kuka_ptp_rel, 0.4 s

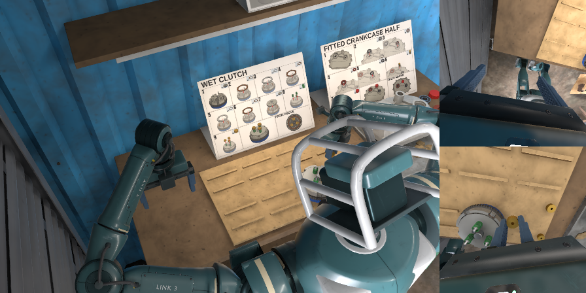R joints 92 57 -94 106 -90 88 -151, 449 -264 100, 1 -1 -100, 35 -94 1, 23. L joints 136 68 -98 111 -60 115 -131, 336 319 338, 0 -1 -100, 0 -100 1, 110. Torso joints 387. Base. Camera -271 389 1126, 65 -23 -73, -39 -92 -6

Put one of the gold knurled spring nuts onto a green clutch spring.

R: PTP_REL {A1 2.11, A2 -5.67, A3 2.63, A4 4.34, A5 3.00, A6 3.36, A7 -5.70}
R: GRIP(0.0)
